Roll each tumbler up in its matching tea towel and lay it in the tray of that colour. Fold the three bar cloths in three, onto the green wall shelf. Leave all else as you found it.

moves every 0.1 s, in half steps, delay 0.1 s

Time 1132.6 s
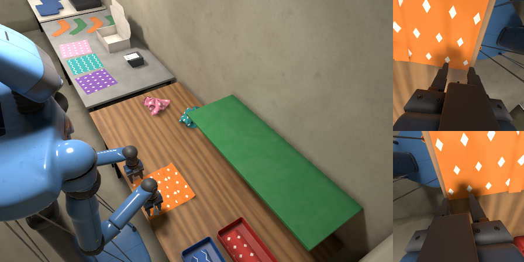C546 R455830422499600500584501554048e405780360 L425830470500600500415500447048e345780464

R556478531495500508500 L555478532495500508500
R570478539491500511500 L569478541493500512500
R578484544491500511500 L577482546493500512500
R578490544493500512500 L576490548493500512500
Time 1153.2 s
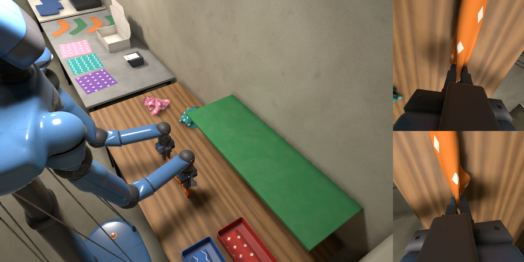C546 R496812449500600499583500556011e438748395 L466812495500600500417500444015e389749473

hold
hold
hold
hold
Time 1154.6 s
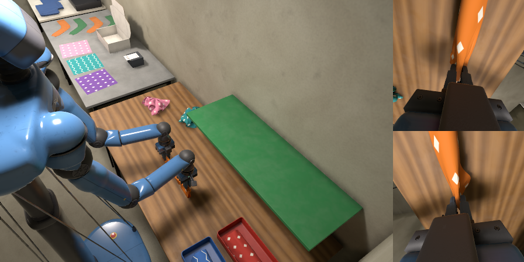C546 R496812449500600499583501556011e438748395 L466812495500600500417500444015e389749473

B513511500
B519515500
R502502508500500500500 B520516500
B516513500
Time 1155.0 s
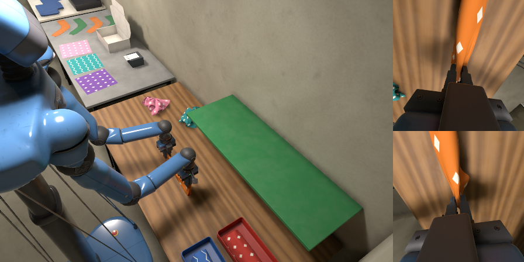C546 R498812454500600500583500556012e440748401 L467811500500600500417500444015e391749479

hold
hold
hold
hold
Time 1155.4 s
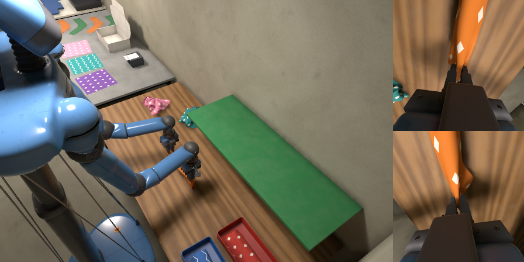C546 R501813462500600499583501556011e442749406 L470813508500600499417499444015e392749485

hold
hold
hold
hold
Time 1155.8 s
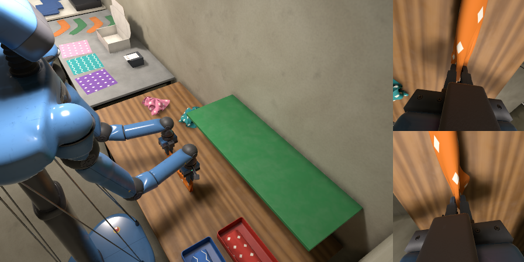C546 R500812459500600500583500556012e442749405 L469812504500600500417500444015e392749484

hold
hold
hold
hold
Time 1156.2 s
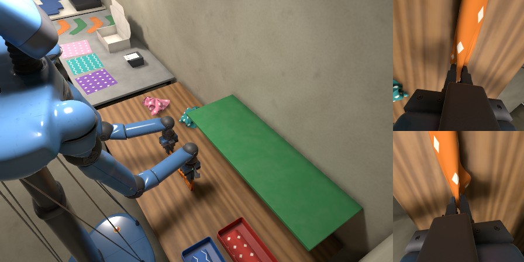C546 R500812460500600500583500556011e442749405 L469812506500600499417500444015e392749484

hold
R502496504 L502498504
R502478504503500495500 L502480504503500495500
R503456502507502488500 L505456503507502488500
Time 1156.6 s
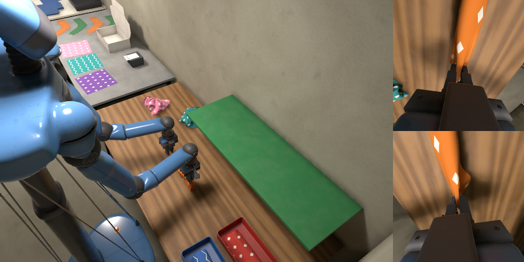C546 R500812460500600500583500556011e442749405 L469812506500600500417500444015e392749484

R504434500511502483500 L510432504512502484500
R508416503514502481500 L512416507513502482500
R514410508516504479500 L517410511513502480500
R517412511514504478500 L520412513514502478500
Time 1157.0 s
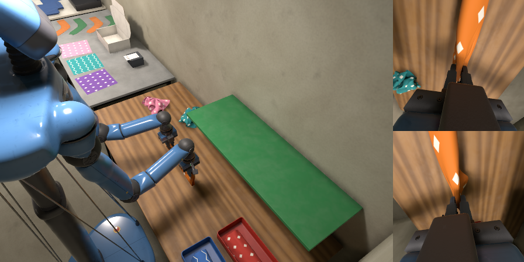C546 R502798461512599508582486555012e438750402 L472798507512599507417514446015e388750483

R519412514514502478500 L522412514515504479500
R520410513513502480500 L524412515515504479497
R520410513512502481500 L523412517512502481500
R519412514510500485500 L521410515510500485500
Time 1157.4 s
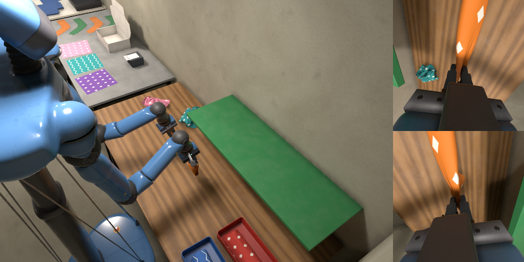C546 R506778463528594518580467550012e436751400 L476778510528594517420533450014e387750482

R521412516508500486500 L523410517508498486500
R523412519508500486500 L523414519508500486500
R527416524508500486500 L526416523510500488500
R531418526508500486500 L529416525510500488500
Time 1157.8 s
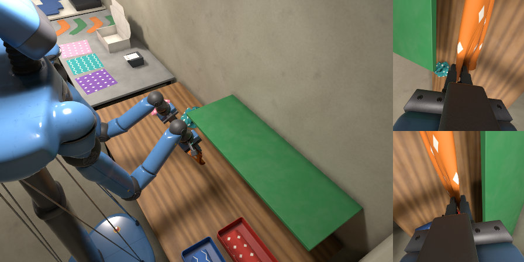C546 R510758467538589524575455547012e440749405 L481759514538589524424545453014e393748483

R537422531510500485500 L537420531508500486500
R545428538508500486500 L545428538508500486500
R553444543505500492500 L553444543505500492500
R560456547501500498500 L560456547
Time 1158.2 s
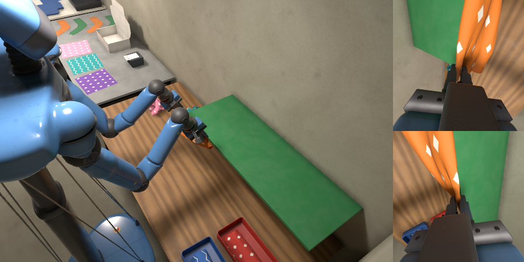C546 R518741474547583530570444544012e448744413 L489741520547583530429556456014e403744487

R567468551 L565466550
R570474551 L569474552
R570482551 L570482551499500502500
R569488548499500502500 L569488548
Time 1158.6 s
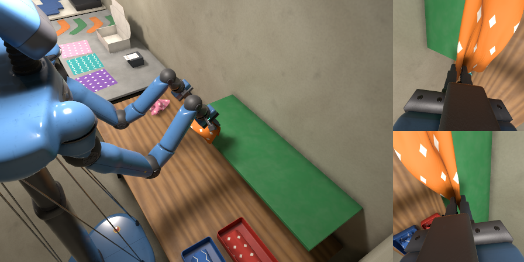C546 R533734485548583530570444544012e460735423 L503734531548582530430557456014e416735494

R562496541 L563496542499500502500
R556504535498500503500 L558506536498500503500
R553514533498500503500 L554514531498500503500
R553522533500500504500 L551520532498500503500
